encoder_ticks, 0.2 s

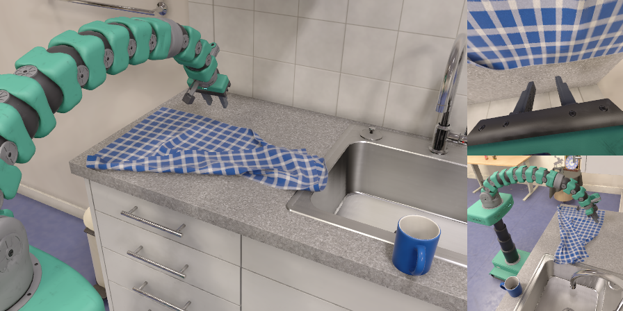R joints -16 25 7 7 0 14 -5, 895 92 88, 54 7 -84, -11 99 1, 41. Torso joints 437. Camera -257 -625 713, 74 43 -51, 49 -87 -1
1865,2335,2131,2132,2044,2204,1991,41,437

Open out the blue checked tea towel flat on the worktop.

1896,2330,2142,2138,2055,2205,1949,41,437
